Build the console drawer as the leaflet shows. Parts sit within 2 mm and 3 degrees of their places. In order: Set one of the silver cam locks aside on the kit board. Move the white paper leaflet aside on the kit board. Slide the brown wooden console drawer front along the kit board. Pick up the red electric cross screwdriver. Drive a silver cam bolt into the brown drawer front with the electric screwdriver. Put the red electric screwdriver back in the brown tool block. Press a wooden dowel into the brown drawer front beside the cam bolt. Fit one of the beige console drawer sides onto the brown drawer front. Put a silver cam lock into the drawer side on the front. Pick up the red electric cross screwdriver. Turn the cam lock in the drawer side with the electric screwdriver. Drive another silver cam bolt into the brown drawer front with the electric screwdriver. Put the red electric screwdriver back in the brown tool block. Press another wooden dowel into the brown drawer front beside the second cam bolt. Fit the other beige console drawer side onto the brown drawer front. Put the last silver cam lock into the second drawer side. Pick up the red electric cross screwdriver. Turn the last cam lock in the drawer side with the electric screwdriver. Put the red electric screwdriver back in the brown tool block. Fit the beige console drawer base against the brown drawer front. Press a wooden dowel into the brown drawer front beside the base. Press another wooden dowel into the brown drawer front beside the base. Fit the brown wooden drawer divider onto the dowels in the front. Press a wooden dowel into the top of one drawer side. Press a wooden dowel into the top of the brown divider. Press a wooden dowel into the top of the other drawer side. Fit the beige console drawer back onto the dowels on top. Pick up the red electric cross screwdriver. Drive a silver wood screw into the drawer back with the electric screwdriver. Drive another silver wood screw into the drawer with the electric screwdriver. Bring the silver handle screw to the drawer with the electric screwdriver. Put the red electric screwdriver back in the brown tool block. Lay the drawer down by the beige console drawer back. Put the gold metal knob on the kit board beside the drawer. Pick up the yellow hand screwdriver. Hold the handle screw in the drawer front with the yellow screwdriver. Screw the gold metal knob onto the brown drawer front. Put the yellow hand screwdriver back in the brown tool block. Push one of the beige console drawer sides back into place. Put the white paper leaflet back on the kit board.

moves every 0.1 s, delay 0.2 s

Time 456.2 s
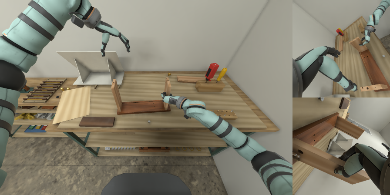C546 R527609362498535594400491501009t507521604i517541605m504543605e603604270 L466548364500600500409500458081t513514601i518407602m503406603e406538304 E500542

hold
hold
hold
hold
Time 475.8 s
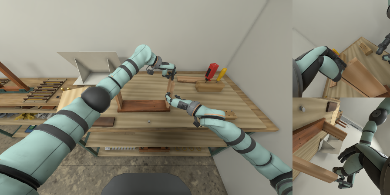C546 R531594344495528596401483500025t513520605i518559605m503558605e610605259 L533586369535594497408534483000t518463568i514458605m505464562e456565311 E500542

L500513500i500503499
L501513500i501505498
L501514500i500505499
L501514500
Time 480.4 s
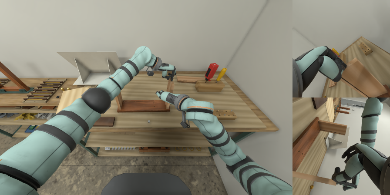C546 R521591342516561578409478536018t514518590i514561591m505537562e582616273 L533587369535594497408534483000t518463568i515461604m505464562e456566310 E500542

R486510498487511504500t500500501m500500501 Li500502499
R486515498487511504500t500503500e470505503
R486520497487511503500t500505499i501495499m500500499e483501504 Li500501499
R486526498487511503500t500500499i500500501e494498505 Li500501499
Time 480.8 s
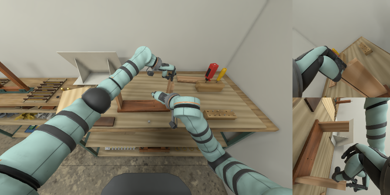C546 R516595341522574563417480552018t514517591i514559591m505536563e571618276 L533587369535594497408534483000t518463568i515461604m505464562e456566310 E500542

R486533499487510504500t500501500e498499502 Li500500499
R487538498487510505500e499501500
R487540498487511505500i500501500m500500501e497502498 Li500499500
R487540499487511504500e498500500
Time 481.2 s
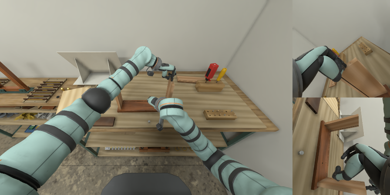C546 R510609339527586543428488568015t514520590i514558592m505536562e566618277 L533587369535594497408534483000t518463568i514460604m505464562e456566310 E500542

R488539499489509504500e498500499 Li499498500
R491537499490508504500e499501498 Li499498500
R494531499493505503500e501502498 Li499498500
R498525499497502501500e504502497 Li499498500
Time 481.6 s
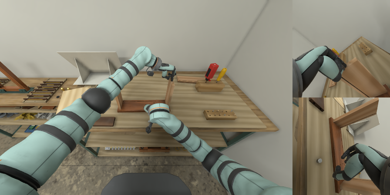C546 R504629338526594521441498581015t514520591i514559592m505536563e564618277 L533587369535594497408534483000t518463568i514459605m505464562e456566311 E500542

R500515500 Li499498500
R500505500 Li499497500
hold
hold
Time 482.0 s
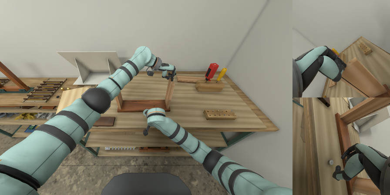C546 R503636337526595518443500582015t514520591i514559592m505536563e566619276 L533587369535594497408534483000t518463568i514459605m505464562e456566311 E500542

Li499497500
Li499497500
R501499502 Li499497500
R502499502 Li499496500
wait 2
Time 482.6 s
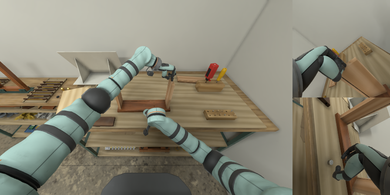C546 R504636338526595518443500582015t514520591i514559592m505536563e566619276 L533587369535594497408534483000t518463568i514458605m505464562e456566311 E500542

R500500500500501500500
R500502500500507500500e497500501
R500505499500514500500e494499503
R500506498500517500500e491499503 Li499496500
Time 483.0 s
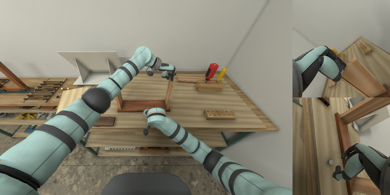C546 R504637338526595517446500584015t514520591i514559592m505536563e565619276 L533587369535594497408534483000t518463568i514458605m505464562e456566311 E500542

R499506498500517500500e489500501
R500507499500515501500e488502498
R500509500500511501500e490503496
R501512500500506500500e496502497
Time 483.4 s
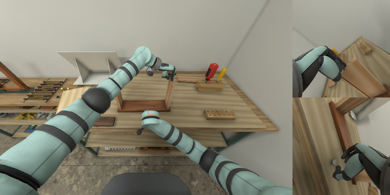C546 R504639337529595511466500594015t514520591i514559592m505536563e562619277 L533587369535594497408534483000t518463568i514457605m505464562e456567311 E500542

R501513500
R501508500
R500502500
hold
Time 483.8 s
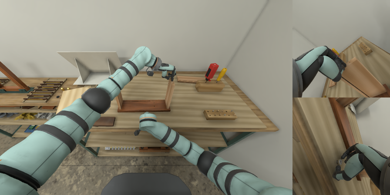C546 R504645337530595508474500597015t514520591i514559592m505536563e560619275 L533587369535594497408534483000t518463568i514457605m505464562e456567311 E500542

hold
Rt500503500i500497500
Rt501505500i501495500 Li499496500
hold
Ri501495500
Ri500495500
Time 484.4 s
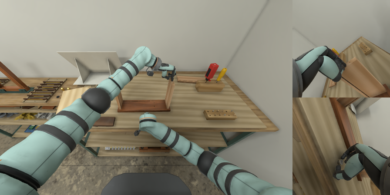C546 R504645337530595508474500597012t514522591i514557592m505536563e560619275 L533587369535594497408534483000t518463568i514457605m505464562e456567311 E500542

Rt500501500i500495500
Rt500502500i500495500
Rt500501500i500499500
Rt500501499i500498499m500500499 Li499497500
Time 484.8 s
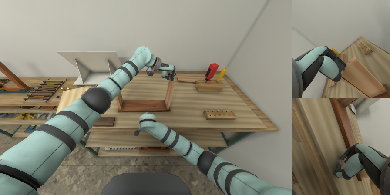C546 R504645337530595508474500597006t515525591i515551592m505536563e560619275 L533587369535594497408534483000t518463568i514457605m505464562e456567311 E500542

R501500500t500503498i501496497m500500497
Rt500504498i501495497
Rt501505498i501494497m500500497
Rt501506498m500500497 Li499497500
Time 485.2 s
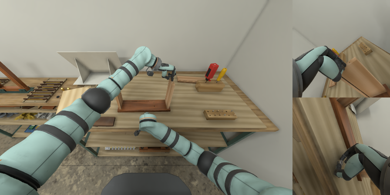C546 R504645337530595508474500597004t515526590i515549591m505536561e560620275 L533587369535594497408534483000t518463568i514457605m505464562e456567311 E500542

Li499497500
Rm500500497 Li499497500
R501498500 Li499497500
R501491500i501494498m500500497 Li499497500
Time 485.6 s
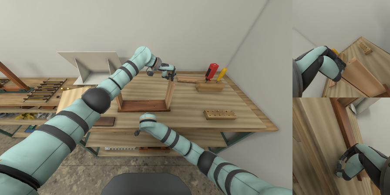C546 R504645337530595508474500597004t515526590i515548591m505537558e560620275 L533587369535594497408534483000t518463568i514457605m505464562e456567311 E500542

R501483500 Li499497500
R501475500 Li499497500
R502469497499500501500m500501498e492499501
R507466484498502507500e502502497
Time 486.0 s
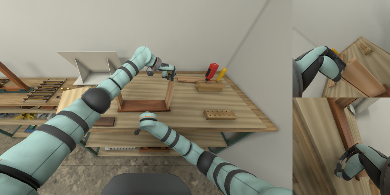C546 R504640336529595508474500597004t515526590i515548592m505537555e558620275 L533587369535594497408534483000t518463568i514457605m505464562e456567311 E500542

R513468471497503513500e514505492
R518474468497503515500e522506488
R520480471497503516500e525505486
R519486479496503517500e524504485 Li499498500
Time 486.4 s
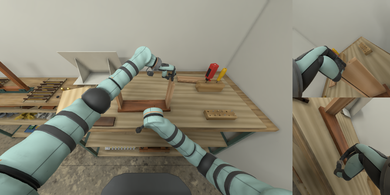C546 R507626328516599505476499597004t515526590i515548592m505538553e563621272 L533587369535593497408534483000t518463568i514457605m505464562e456566311 E500542

R519490489495504518500e522504484
R519493497495504518500
R519496501496503517500
R519497504496503517500
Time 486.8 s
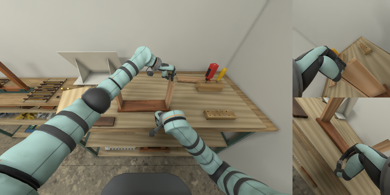C546 R513621320493600500481498598004t515526590i515548592m505538553e571623267 L533587369535594497408534483000t518463568i514457605m505464562e456567311 E500542

R519498506496504518500
R519499509496504518500e523498483 L501508500
R518500511496503518500e521497484
R518501513497503518500
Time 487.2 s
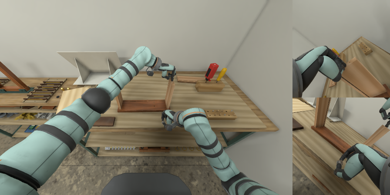C546 R521619321467594495486500599004t515526590i515548592m505538553e581623259 L533587369535594497408534483000t518463568i514457605m505464562e456566311 E500542

R518502514497504518500
R518503515496504518500 Li499497500
R518503517496504517500
R518505521497504517500
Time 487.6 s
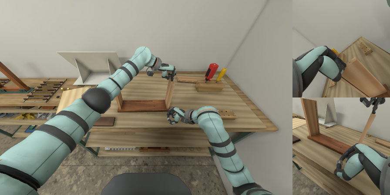C546 R529620327439579492491503600004t515526590i515548592m505538553e588623251 L533588370535594497408534483000t518463568i514458605m505464562e456566311 E500542

R518506525497503518500e493503502
R517508530496503518500e491502509
R516511536496504517500e490500517
R516513543497504515500e489497526
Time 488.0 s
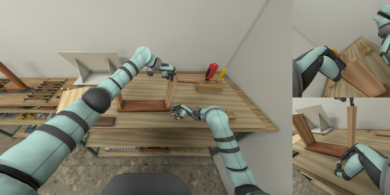C546 R536622338420559491494507600004t515526590i515548592m505538553e586623252 L533587370535594497408534483000t518463568i514458605m505464562e456566311 E500542

R514515547498503514500e487493533
R510515544498503512500e487491535
R506514536498503509500e487490531
R498514523499502505500 Li499496500
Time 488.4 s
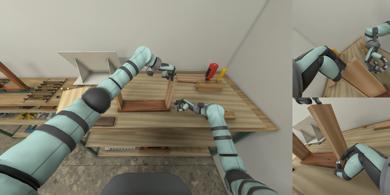C546 R542626354409540493496510599004t515526590i515548592m505538553e582622262 L533587370535594497408534483000t518463568i514458605m505464562e456566311 E500542

R491514511499501502500
R488514503
R489511500
R493506500
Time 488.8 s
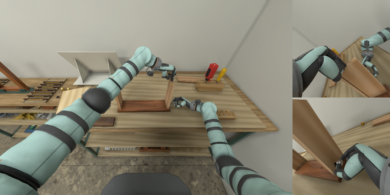C546 R541634365405530494498512599004t515526590i515548592m505538553e576619271 L533588369535594497408534483000t518463568i514458605m505464562e456566311 E500542

hold
R500500500
hold
hold
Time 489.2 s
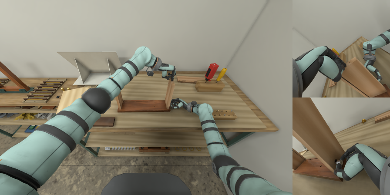C546 R539636365405530494498512599004t515526590i515548592m505538553e575619271 L533588369535594497408534483000t518463568i514457605m505464562e456566311 E500542

hold
R498499502
R495499503
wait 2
Li499496500
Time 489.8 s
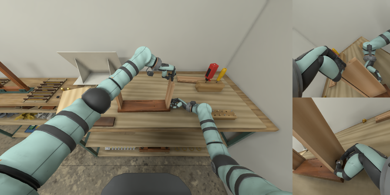C546 R537636365405530494498512599004t515526590i515548592m505538553e574619272 L533588369535594497408534483000t518463568i514457605m505464562e456566311 E500542

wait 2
R499499500
hold
R498499500
hold
R498500500
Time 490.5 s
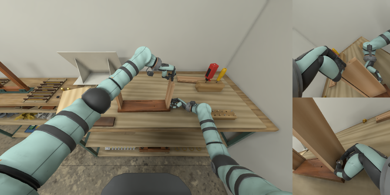C546 R537636365405530494498512599004t515526590i515548592m505538553e574619272 L533588369535594497408534483000t518463568i514457605m505464562e456566311 E500542

hold
R498500500
hold
R498499500
hold
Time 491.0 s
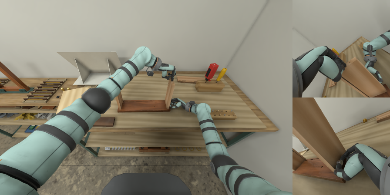C546 R536636365405530494498512599004t515526590i515548592m505538553e573619272 L533588369535594497408534483000t518463568i514457605m505464562e456566311 E500542

hold
R498499501
hold
R498499501
hold
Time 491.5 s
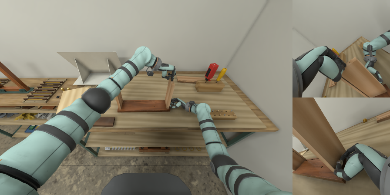C546 R536636366405530494498512599004t515526590i515548591m505538553e573619272 L533588370535594497408534483000t518463568i514457605m505464562e456566311 E500542

hold
R498500501
hold
R497500500
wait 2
L500509499
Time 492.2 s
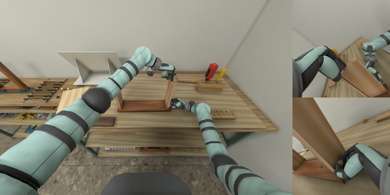C546 R536636366405530494498512599004t515526590i515548591m505538553e573619272 L533588370535594497408534483000t518463568i514458605m505464562e456566311 E500542

R496500500 L500511499
R495500499
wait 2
R500499500 L500508500
R505498500 L500505500
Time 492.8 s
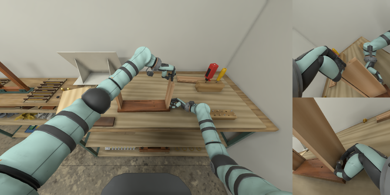C546 R536636366405530495498512599004t515526590i515548591m505538553e573619272 L533588370535593497408535483000t518463568i514458605m505464562e455567311 E500542

R509492500500500499500t502506498i501496499 L500504499
R511486499501500497500t501504498i500498499
R510488497501499491500t501503498i500499499m500500501
R508493495501499485500i500498499m500500502 L500504499
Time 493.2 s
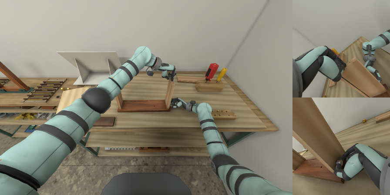C546 R538635365405531494498513599004t515526590i515548592m505538553e575619272 L533587369535594497407534483000t518463568i514457605m505464562e456566310 E500542

R507497494501499482500t501504498i501496498
R505499494501499481500
R504500495501499481500t500505499i501495498m500500499
R504500495502498482500t500505498e505499500
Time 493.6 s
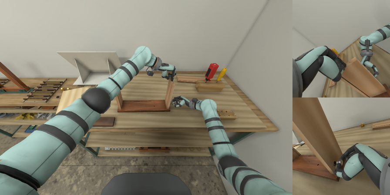C546 R542632363415552494500511599004t516526590i515549592m505538555e582618270 L533587369535594497407534483000t518463568i514457605m505464562e455566310 E500542

R504501494502498482500
R503501494501499481500t501506498i501494497m500500499 Li499495501
R503501494501499481500
R503501494501499482500t501507498i501493497
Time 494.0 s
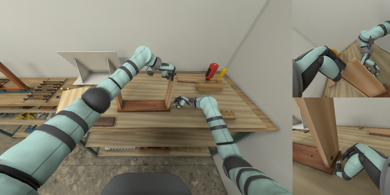C546 R545633361430572494500509600004t515527590i515549592m505538554e584617269 L533587369535594497407534483000t518463568i514457605m505464562e455566310 E500542

R504501494501499482500
R503501495501498481500
R503502495501498481500t500507497
R503502494501499481500
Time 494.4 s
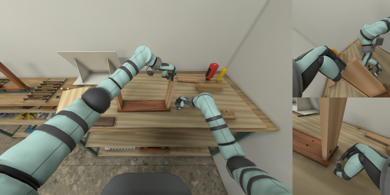C546 R547635359453588495501507600004t516527591i515549592m505538553e587616269 L533587369535594497407534483000t518463568i514457605m505464562e455566310 E500542

R503501494501499481500
R503502495501499482500
R503502495501499482500
R503502494501499481500
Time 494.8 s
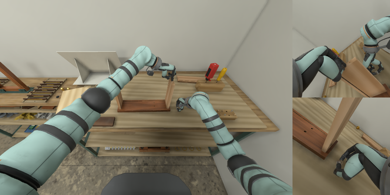C546 R549636356481598496501504600004t515527591i515549592m505538553e587615271 L533587369535594497407534483000t518463568i514457605m505464562e455566310 E500542

R503503494502499481500
R503503494502499482500
R503504494501499483500
R502505495500499485500
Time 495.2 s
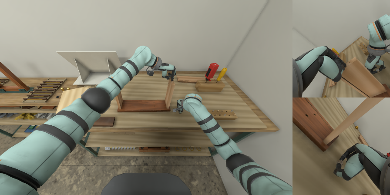C546 R552638354509600498501502600004t515527591i515549592m505538553e586615271 L533587369535594497407534483000t518463568i514457605m505464562e455566310 E500542

R501508497500499490500
R500511499
R500507499500500499500 Li499496500
hold
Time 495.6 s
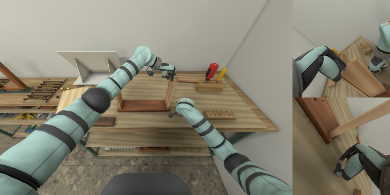C546 R554641352531595500499500600004t515527591i515549592m505538553e585616271 L533587369535594497407534483000t518463568i514457605m505464562e456566310 E500542

hold
R500499500
hold
R500501500
R500503500
R500504500
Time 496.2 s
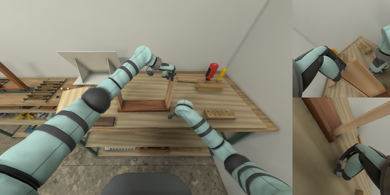C546 R554643352531595500499500600004t515527591i515549592m505538553e585616271 L533587369535594497407534483000t518463568i514457605m505464562e456566310 E500542

R500503500
R500502500
R500501499
R500501499
